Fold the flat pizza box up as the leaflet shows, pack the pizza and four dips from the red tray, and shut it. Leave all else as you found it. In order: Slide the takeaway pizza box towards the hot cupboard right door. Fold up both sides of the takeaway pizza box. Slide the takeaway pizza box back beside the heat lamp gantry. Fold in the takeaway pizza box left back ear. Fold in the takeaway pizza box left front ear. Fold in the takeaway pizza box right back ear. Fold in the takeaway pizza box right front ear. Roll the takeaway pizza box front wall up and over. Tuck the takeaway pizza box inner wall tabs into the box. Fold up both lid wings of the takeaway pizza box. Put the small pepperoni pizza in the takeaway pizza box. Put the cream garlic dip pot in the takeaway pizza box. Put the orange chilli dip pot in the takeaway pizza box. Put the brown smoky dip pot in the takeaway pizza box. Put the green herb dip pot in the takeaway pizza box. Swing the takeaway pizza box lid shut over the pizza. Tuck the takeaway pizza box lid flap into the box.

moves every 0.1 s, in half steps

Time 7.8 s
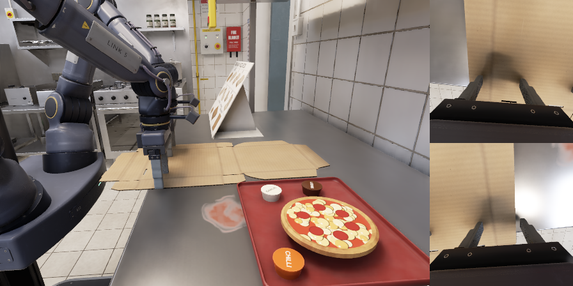C519 R470568384500600495504495400076e430465335 L467567434500600504504504400076e416458461

R492482500 L492482536
R469494499506500500500 L468494544494500500500
R443504497511500499500e469488475 L441504542490500499500
R433508497e469488478 L432508525493500499500
R443506497 L442506507
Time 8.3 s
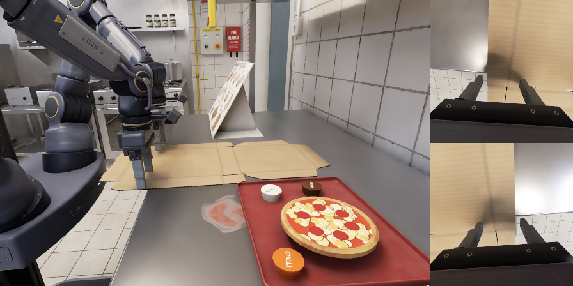C519 R458567383501600500504500400076e424462332 L456567443501600500504500400076e406455470

R467504498 L466504499
hold
R497500500
hold
hold
hold
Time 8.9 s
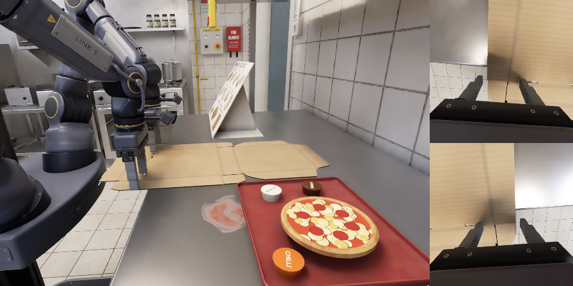C519 R456568383500600500504500400076e422461331 L453568443500600500504500400076e404455471

R500508503513500501500 L500508500489500501500
R502518504524500500500 L501518499476500500500
R502518504528500501500 L501518496472500499500
R499512507528500501496 L500512492472500499496
R498504509518500500500 L500504492483500498500
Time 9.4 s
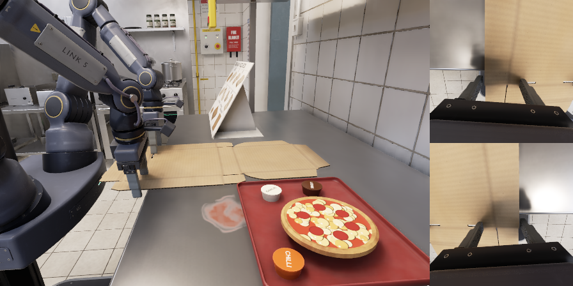C519 R456571385499598521504521402076e421463325 L454571441500598479504479402076e405456475

R499500507506500500493 L500500492493500499493
R497498506 L498498493
L498498493500500500500
R497496506493500499500 L498496493508500500500
R499494507486500498500 L500492494516500501500
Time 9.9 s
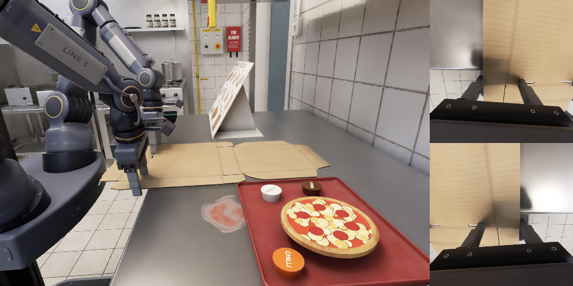C519 R456571385499599517504517402071e421463326 L454571441501598483504482402071e405456475

R499492507482500500500 L500492494518500500500
R499492507482500500496 L500492494520500499496
R498492509482498500500 L498492490518500500500
R498490511483498498500 L499490489518500500500
R499486513487500499500 L499486489513500501500
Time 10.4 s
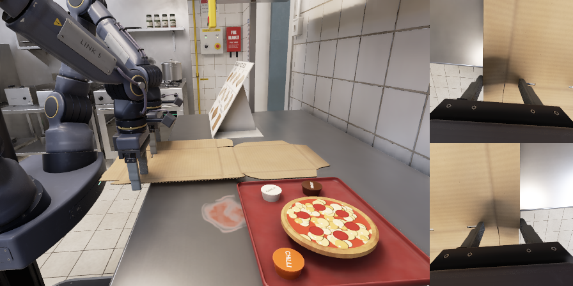C519 R456569385499600500504500400071e424462333 L454569441499600501505501400071e406455469

R499482513494500497500 L499482489506502500500
R499478513501498499500 L499478489499502499500
R500476508507498498480 L499478486494500497500
R510478501510494498500 L501478469491494498479
R519478490511488499488 L503476446489488498500
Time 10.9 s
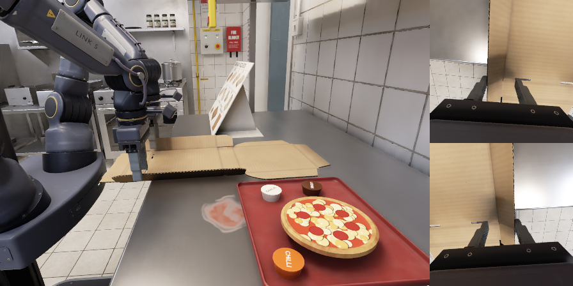C519 R457564384500600501507501400048e421461332 L454564438500600499508499400053e403455470

R532480473513480501500 L504478420489482498488
R542482462514474502494 L507484402486476498488
R543486458516472503500 L510490393484474497500
R542490459516472503495 L512492393484472497495
R536496463514474502500 L513496399483474495500
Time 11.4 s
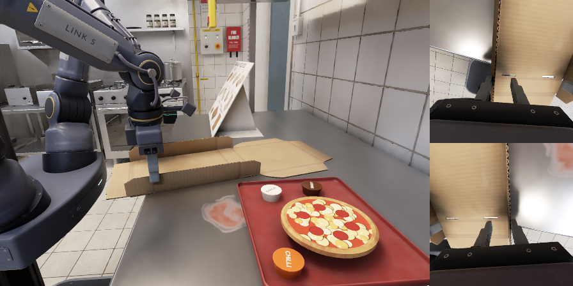C519 R469560374496599513529514405038e419463323 L457561413503599488529487405038e407455462

R531502469513478504497 L516500410484478494497
R519506485516484506500 L517502427483484492500
R508510500519490506500 L514504445481490491500
R498514509514494505500 L511508464484494494500
R492516515 L507514477490498496500
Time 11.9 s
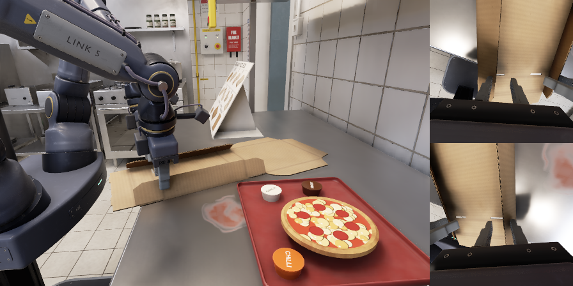C519 R473562371490597524538526411036e422466318 L460561400510597477539475411036e411455456

R492512515503498503500 L506514484
R496504507 L504512490
R501494496500500500500 L500504497499500499500
R504486487494500497504 L496496507503500500504
R506484481488500495500 L491492516511500502500
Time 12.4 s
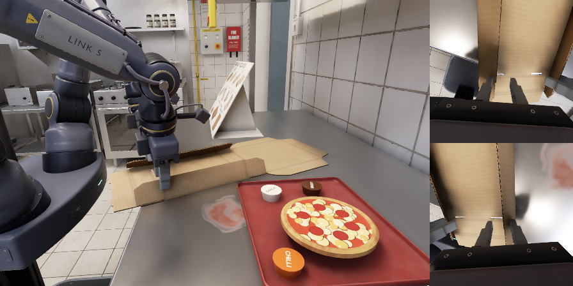C519 R473561369491597521539523411036e422466319 L460561400508597479539477411035e411455456

R507486477483500492511 L487492523517500505511
R508494473481500491500 L485498529519498506500
R511496472483500492515 L486500531516500506506
R514476478488498495500 L495480530
R519454488493492496509 L505458531501506499489
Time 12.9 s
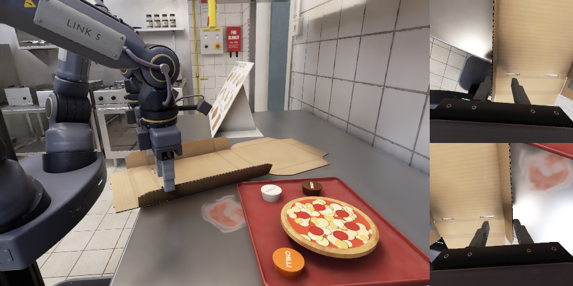C519 R477557363497600508541509409057e420464321 L458558408504600491539490408035e409455456

R523458504496470496500 L525458541502524491500
R527478518497446497509e531516498 L547476550505544486493
R528492525497430497500e542524498 L567490554508558483500
R528498528498424496509 L570498554509564478494
R527500530498422496500 L570500554509568478500
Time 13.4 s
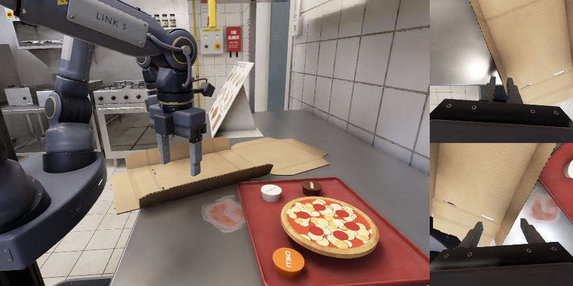C519 R485553368497600504583505445077e426468321 L472553421515599492492493401022e408455464

R526498528498424496509 L570500554509566478493
R527498530498424496500 L572500554509566478500
R529500531498422496509 L571500553509568478495
R527500530498422496500 L569500551509568478500
R526502528498426496505 L569500551509566478496
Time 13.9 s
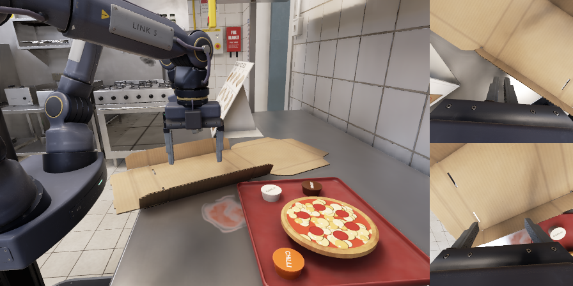C519 R492553376499600500599501513100e437474323 L492554435527595486435507424003e413458471

R521520524500440497500 L569500551509566478500
R517544517500456497500 L566504549507564477495
R507562507500476497500e532534497 L553522531500552479500
R499568501 L540540512495538482500
R497544500 L525552493489522488500
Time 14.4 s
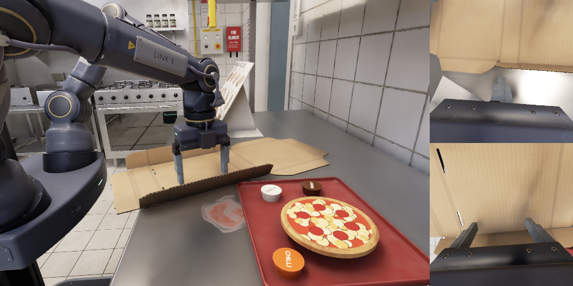C519 R495567379500600500592500540100e445482324 L507560443534590473411522461000e422466482

R497514500 L511548485487508491500
L501530487491502495500
R499498499 L497508495497500497500
L499498499
hold
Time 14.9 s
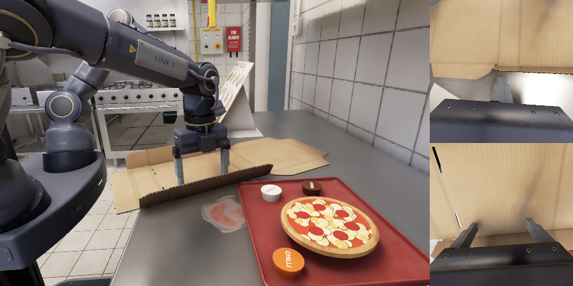C519 R495567379500600500592500540100e446482324 L508565442536587467411523461000e426470485

R499500501 L501500499
R503508505500498500500 L507504493500498500500
R509516508500496500500 L513506482500496503500
R507516507 L519502466495496512500
R501512501 L519494452491498522500
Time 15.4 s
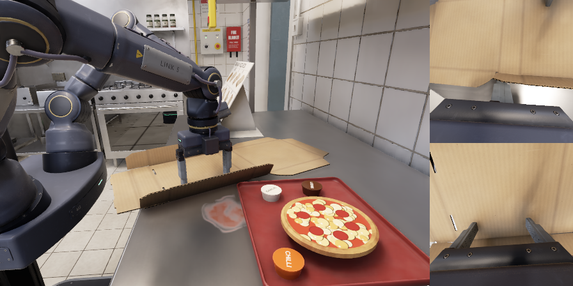C519 R497569380500600500591500541100e448484325 L511566436532588466410516459000e430472483

R500512500 L511488446490500526500
L498484442490500526500
L480484444497500519500
L463486448506500511500
L448494465515500508500
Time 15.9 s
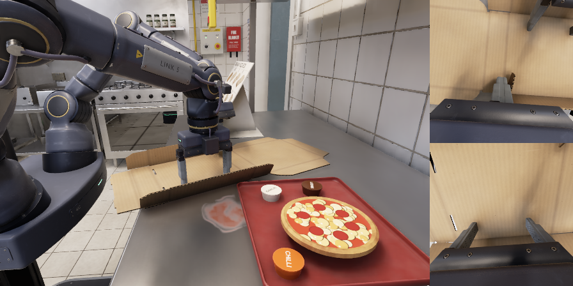C519 R497569381500600500591500541100e448484325 L507563422516592465409500459000e436474476

L439500481519500509500
L445504499519500509500
L455508508517500508500
L472508510512500505500
L485504508
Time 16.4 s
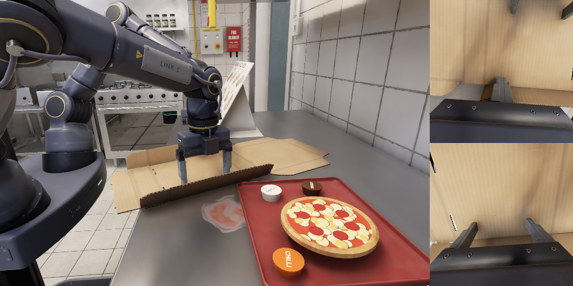C519 R497569381500600500591500541100e448484326 L496564422510597478409500458000e432468469

hold
L501498501499500499500
L522492493494500497500
L546488488490500496500
L561490498486500495500
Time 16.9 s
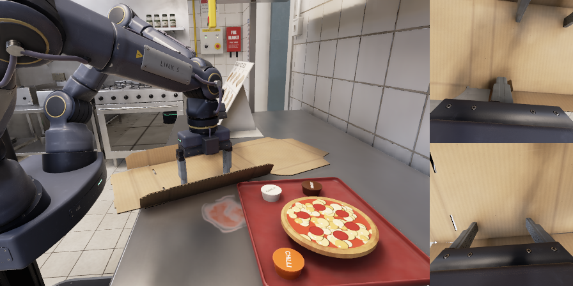C519 R497569381500600500591500541100e448484326 L502563421512596473409499458000e434470470

L561496522484500491500
L546506563486500480500
L518508588491502471500
L474506589494502476500
L433506569
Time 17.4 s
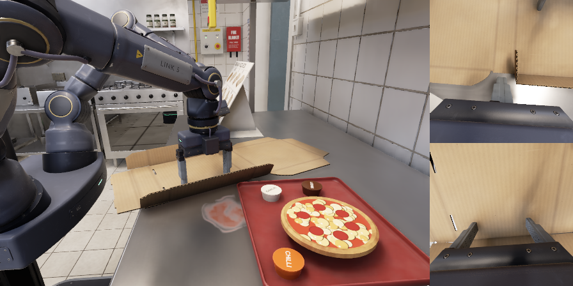C519 R497569381500600500591500541100e448484325 L506564439527589464409511459000e430472483

L396504514497500500500
L373502462497500506500
L365500438498500509500
L359500436498500509500
L362500435496500507500
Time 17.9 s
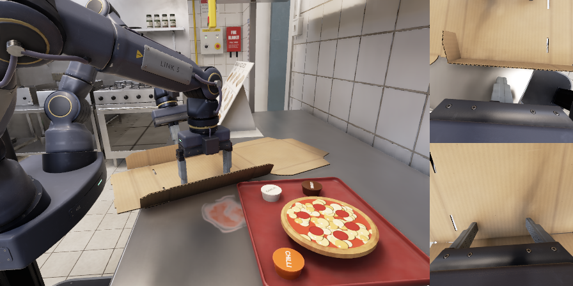C519 R497569381500600500591500541100e448484326 L472565428523590462409506458000e411461484

L365500438496500507500
L372502442496500510500
L388502445
L428504446499502504500
L463506443
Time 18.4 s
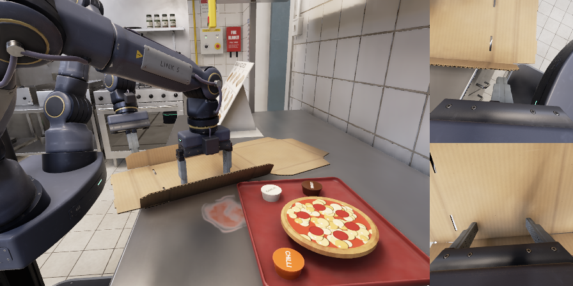C519 R497569381500600500591500541100e448484326 L445566413519590460409501459000e400456479

L493502442
L514496445499500501500
L529490453
L539484460500500500500
R497512500 L552484472506500503500
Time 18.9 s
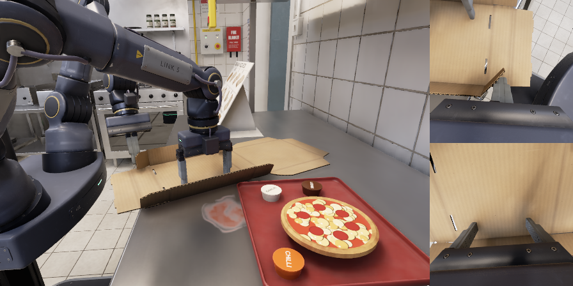C519 R497569381500600500591500541100e448484326 L451564401518590461409500459000e408456470

L558486490513500506500
L554492505517500508500
L543498515520500507500
L528500514516500506500
L512500508510500504500
